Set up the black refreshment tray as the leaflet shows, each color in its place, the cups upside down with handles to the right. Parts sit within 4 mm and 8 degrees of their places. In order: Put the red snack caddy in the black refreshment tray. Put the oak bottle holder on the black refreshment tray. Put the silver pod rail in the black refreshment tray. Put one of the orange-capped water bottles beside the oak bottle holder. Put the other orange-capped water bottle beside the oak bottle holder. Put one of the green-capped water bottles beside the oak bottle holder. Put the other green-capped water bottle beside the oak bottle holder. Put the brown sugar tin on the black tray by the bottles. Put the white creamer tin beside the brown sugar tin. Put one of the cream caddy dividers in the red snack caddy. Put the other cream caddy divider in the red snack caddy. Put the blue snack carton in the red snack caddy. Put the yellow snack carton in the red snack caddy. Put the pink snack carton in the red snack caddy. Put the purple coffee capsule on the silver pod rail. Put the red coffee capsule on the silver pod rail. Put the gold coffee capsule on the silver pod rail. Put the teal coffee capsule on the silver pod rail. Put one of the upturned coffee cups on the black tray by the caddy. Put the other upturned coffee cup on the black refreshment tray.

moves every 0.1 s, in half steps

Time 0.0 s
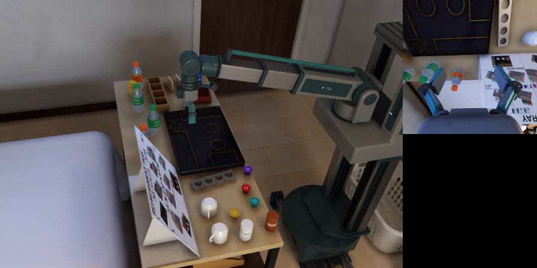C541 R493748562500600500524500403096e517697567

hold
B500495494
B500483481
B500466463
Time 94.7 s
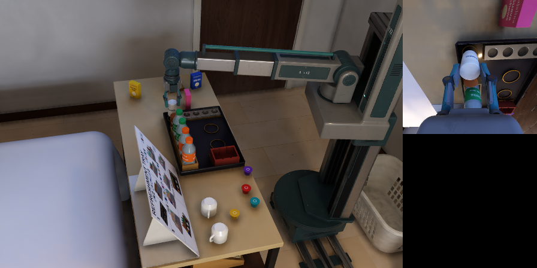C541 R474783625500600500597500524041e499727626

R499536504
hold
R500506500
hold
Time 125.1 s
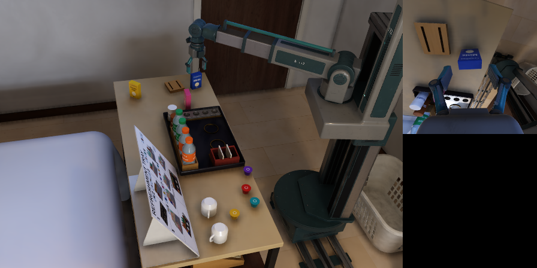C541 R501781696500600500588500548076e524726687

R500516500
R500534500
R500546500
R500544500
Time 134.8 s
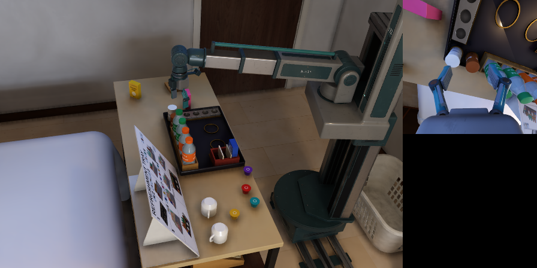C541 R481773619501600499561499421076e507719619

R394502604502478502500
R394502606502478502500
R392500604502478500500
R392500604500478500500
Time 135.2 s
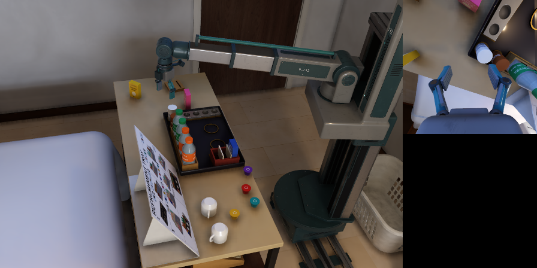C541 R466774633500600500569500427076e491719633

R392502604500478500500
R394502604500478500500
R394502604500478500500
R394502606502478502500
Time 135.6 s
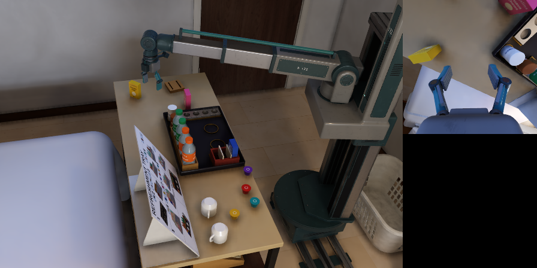C541 R447774651501600499578499437076e474719647

R394504604502480502500
R397512602502480502500
R404520593500480500500
R422532578500484500500
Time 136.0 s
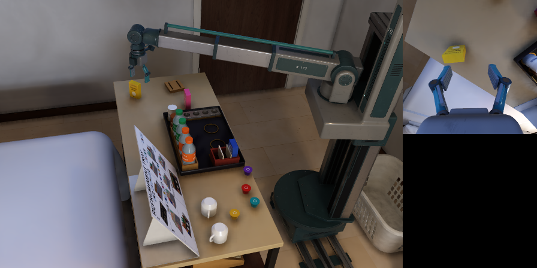C541 R431776666500600500584500446076e458720661

R441540556500488500500
R467536536
R483528518
hold
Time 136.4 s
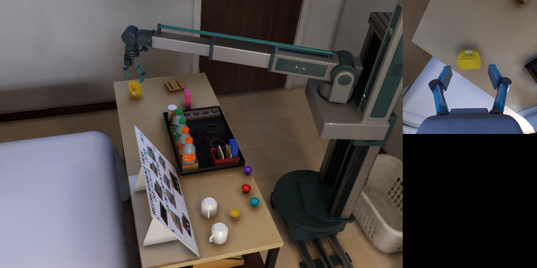C541 R426781672500600500586500449076e450725668

hold
hold
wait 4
R498508500
R498518500
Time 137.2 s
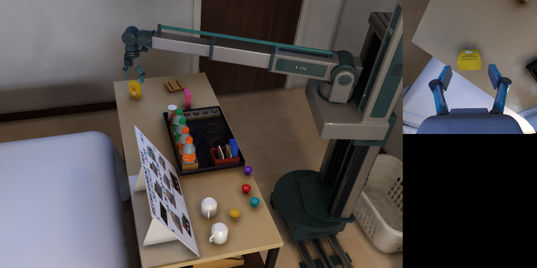C541 R426781672500600500586500449076e450726668

R498534500
R498546500
R498544500
R500532500
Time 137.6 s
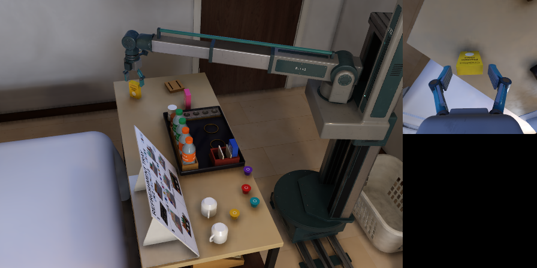C541 R425787672500600500586500449076e450731668

R500516500
hold
hold
R500500500500500502475
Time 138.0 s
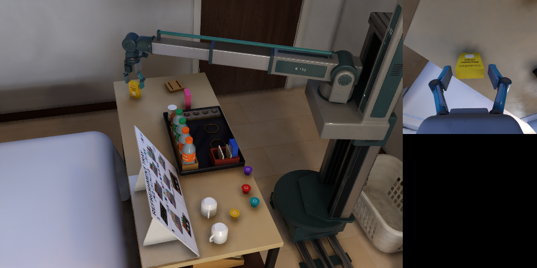C541 R425789672500600500586500449076e450733668

hold
hold
R500500500500500500500
hold
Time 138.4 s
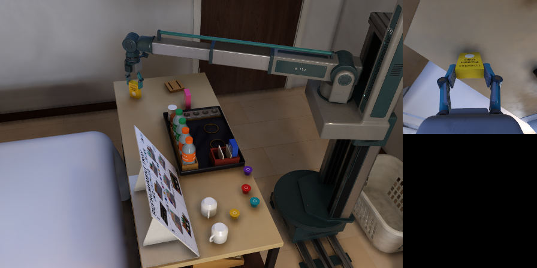C541 R425789672499600500586500449054e450733668

hold
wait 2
R500484498
R505462495
R517430480500504498500
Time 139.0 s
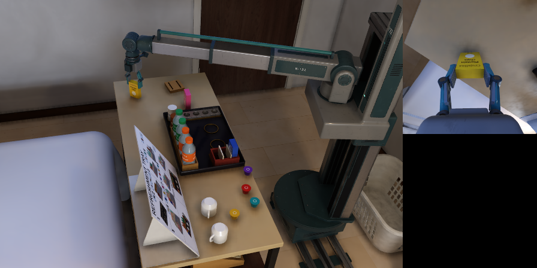C541 R425788672500600500586500449054e450731667

R533406464500506498500
R553400443500512500500
R569404427500514500500
R581416415500518500500
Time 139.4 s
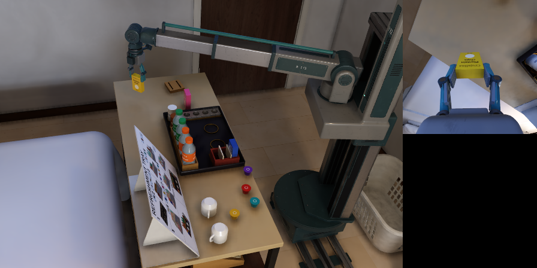C541 R432773664500600500584500445054e457719661

R588426407500520500500
R591438402500520500500
R595444398500520500500
R598450397500520500500
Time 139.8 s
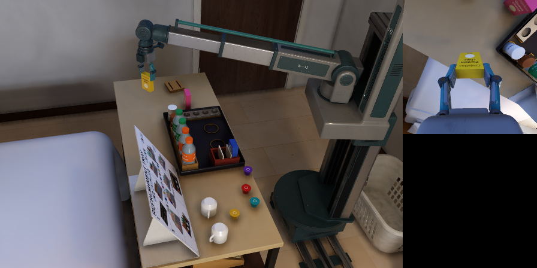C541 R444764652500600500578500438054e471709648

R598454395500522500500
R600458395498522498500
R600462395498522498500
R600462395498522498500
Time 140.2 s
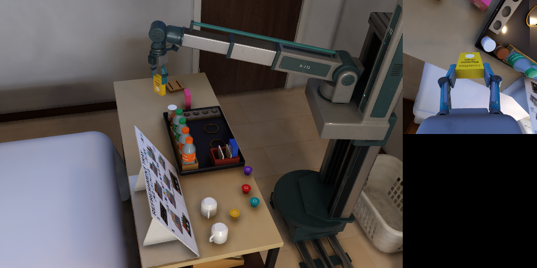C541 R461756634500600500570500428054e486704633

R600464393500522500500
R600466393500522500500
R600468391500522500500
R600472391500522500500
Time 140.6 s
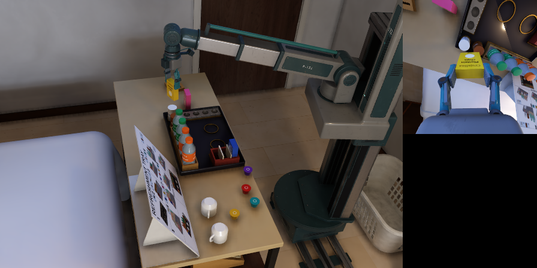C541 R477750617500600500561501420054e501699619

R600474393498522500500
R602478393498522500500
R602482393498522498500
R602486391500522498500
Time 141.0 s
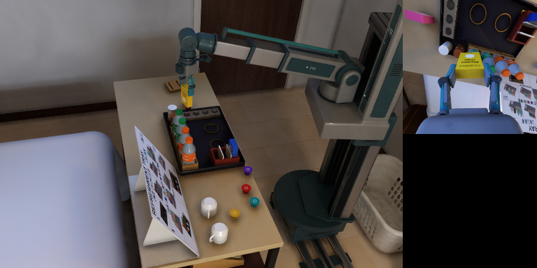C541 R493747601500600500551500414054e516696605

R603490389500522498500
R603496389500522500500
R602506391498522500500
R602518391498522500500
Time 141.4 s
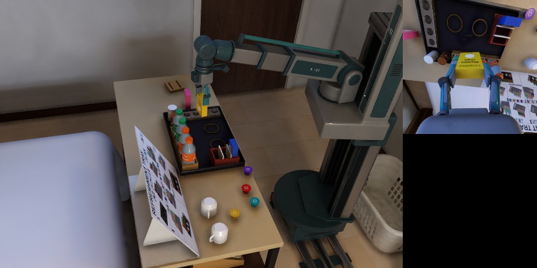C541 R506745586500600501541501409054e531696591

R600530395498522500500
R595548398500520500500
R588566406500518500500
R574588422500516498500
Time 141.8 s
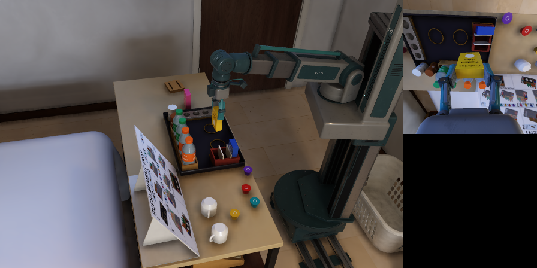C541 R524752568500600501529501404054e545702578

R559600440498512500500
R538600461498508500500
R523586477
R510560489
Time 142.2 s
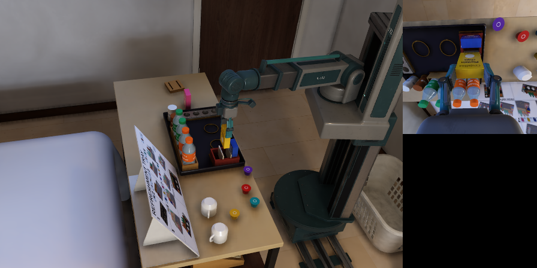C541 R531767560500600500524500403054e553714572

R505536497
R500518498
hold
hold
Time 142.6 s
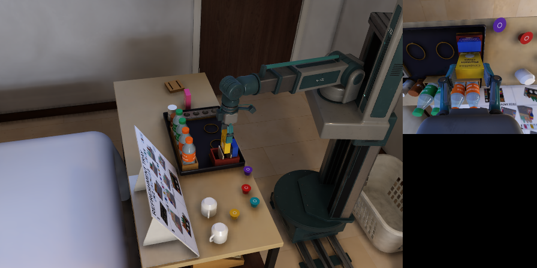C541 R532772559500600500524500403054e553718572

R500500500
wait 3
R502502500500502500500
R502506500
R502512500
R502518500
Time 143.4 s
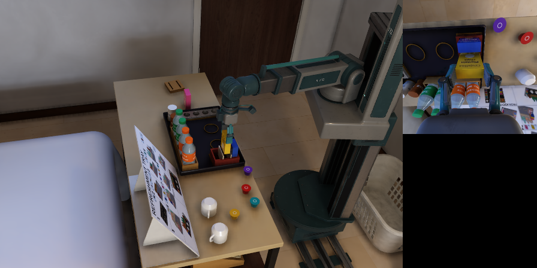C541 R532772559500600500523500403054e553719572

R500528500
R500536500
R500544500
R500548502
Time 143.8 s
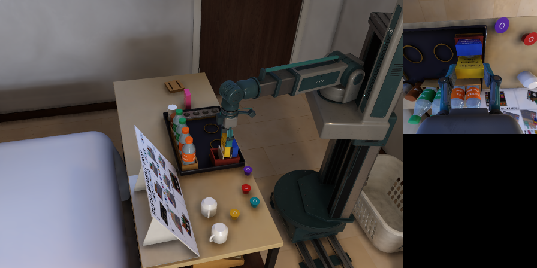C541 R532777559500600500523500403054e554723572

R500548500
R500546500
R500536500
R500524500
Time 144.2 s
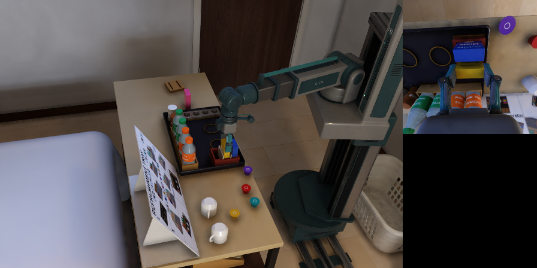C541 R532785560500600500523500403054e554729572

hold
hold
R500502500
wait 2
R500502500500500500514
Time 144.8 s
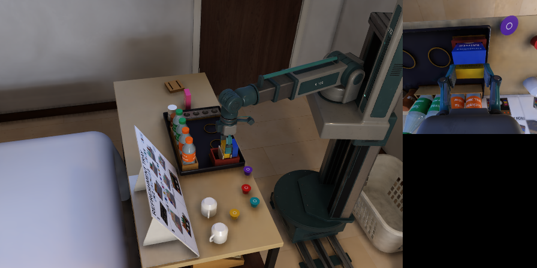C541 R532786560500600500523500403054e554730572

hold
hold
R500500500
hold
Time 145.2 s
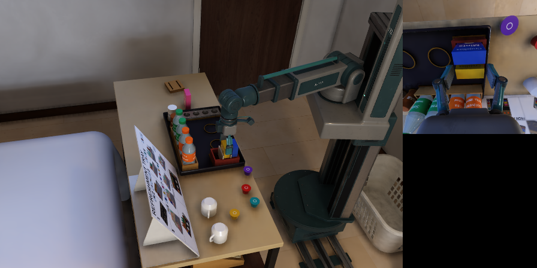C541 R532786560500600500523500403068e554731572

hold
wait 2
R500480500
R497460504500500500508
R488436525
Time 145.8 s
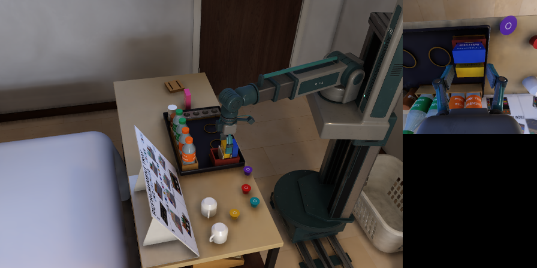C541 R532784560500600500523500403068e554729572

R478428553
R463438588
R454458613
R447478628
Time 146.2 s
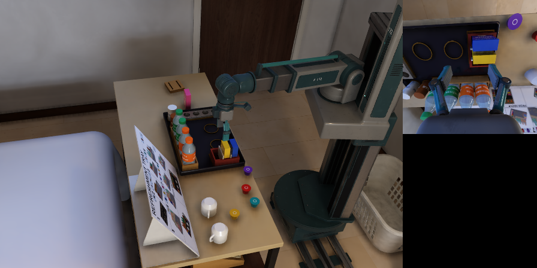C541 R527774570500600500523500403076e550721581

R445492634
R442498635
R442500635
R442502637
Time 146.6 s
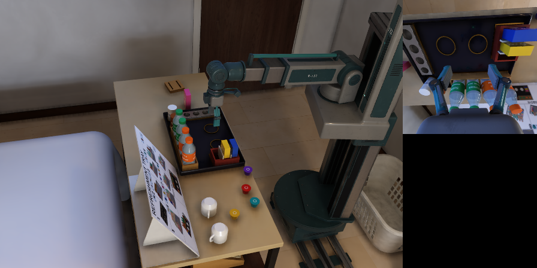C541 R520773588500600499523499403076e542720598

R442502637
R442502637
R442502637
R442502635502502500500
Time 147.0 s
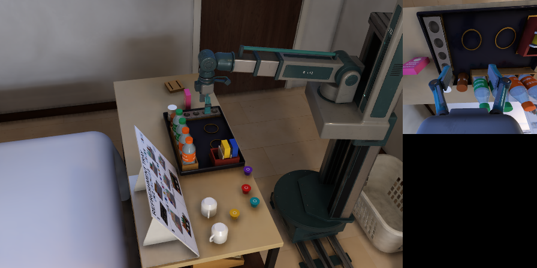C541 R510773609500600499523499403076e534720615

R442502635
R442502635
R442504637
R442510635
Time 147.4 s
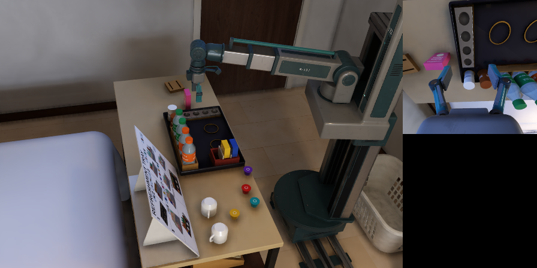C541 R501774630500600500522500403076e525720633

R445518630
R454530611
R464538586
R478538555
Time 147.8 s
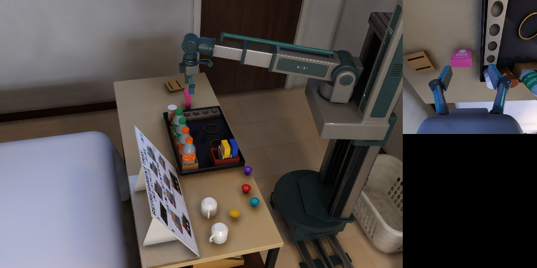C541 R492777651500600500522500403076e517723648

R488530531
R496518514
hold
R500504500500500500500
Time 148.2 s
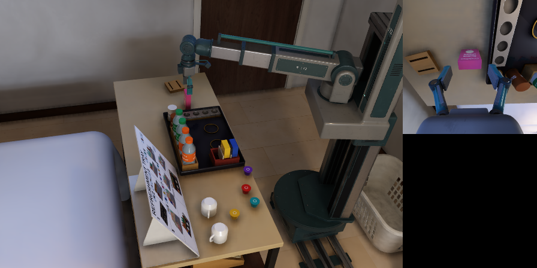C541 R491781655500600500522500403076e515726651

hold
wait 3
R500508500
R500518500
R500534500
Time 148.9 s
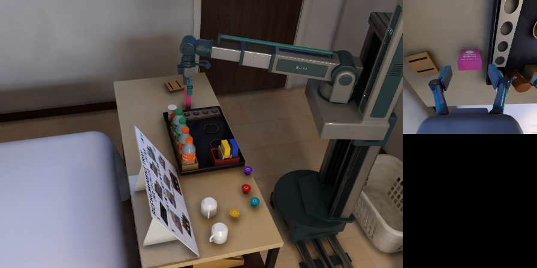C541 R491782655500600500522500403076e515727651

R500546500
R500542500
R500530500
R500516500
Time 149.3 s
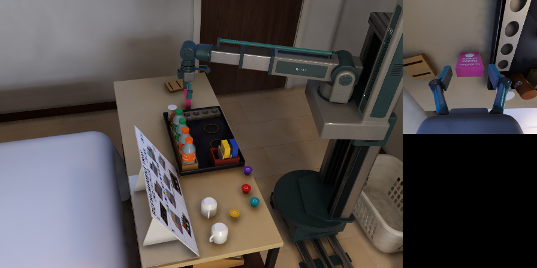C541 R491789655500600500522500403076e515732651

hold
hold
R500500500500500500476
hold
hold
